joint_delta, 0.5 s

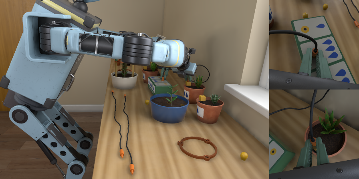R joints 115 28 -96 83 84 -36 5, 666 -36 134, 45 57 -69, 78 -62 0, 11. L joints 106 34 -88 65 128 -78 -91, 571 144 89, -27 -65 -71, -92 40 -2, 11. Torso joints 390. Base. Camera 324 -1081 418, 6 95 -32, 100 -5 3

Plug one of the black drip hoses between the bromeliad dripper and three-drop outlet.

R505500504503505484501490 L501503505507500495509489
